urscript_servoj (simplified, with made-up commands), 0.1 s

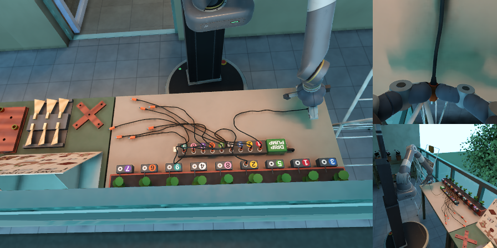R joints -56 50 -30 106 65 41 150, 529 366 47, 9 32 -94, -99 16 -4, 4, tips 0 -17 158, 30 116 165, 0 11 160, -30 115 166. Torso joints 741. Base. Camera 961 -172 1009, -42 0 -91, 13 99 -7
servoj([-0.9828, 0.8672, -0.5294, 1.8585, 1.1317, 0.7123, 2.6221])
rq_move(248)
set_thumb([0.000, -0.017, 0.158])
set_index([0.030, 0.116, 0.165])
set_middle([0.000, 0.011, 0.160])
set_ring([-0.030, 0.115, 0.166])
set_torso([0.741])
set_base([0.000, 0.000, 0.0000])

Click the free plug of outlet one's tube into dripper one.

servoj([-1.0197, 0.7907, -0.5619, 1.9137, 1.1134, 0.6310, 2.5561])
rq_move(255)
set_thumb([0.000, -0.011, 0.155])
set_index([0.030, 0.115, 0.166])
set_middle([0.000, 0.002, 0.155])
set_ring([-0.030, 0.114, 0.165])
set_base([0.000, 0.000, 0.0002])
